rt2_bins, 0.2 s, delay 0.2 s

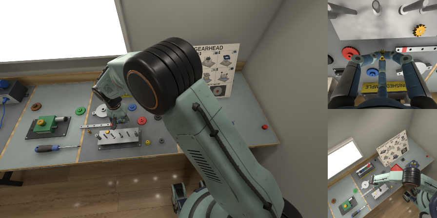R 405 384 48, 3 2 -100, 54 84 4, 8, tips 0 -12 146, 10 5 145, -12 6 145. Base. Head -6 58. Camera 43 204 700, 53 -5 -85, -10 -99 0

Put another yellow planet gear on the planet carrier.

0 127 118 155 161 87 126 255 128 128 128 128 128 128 128 128 128 128 128 128 128 128
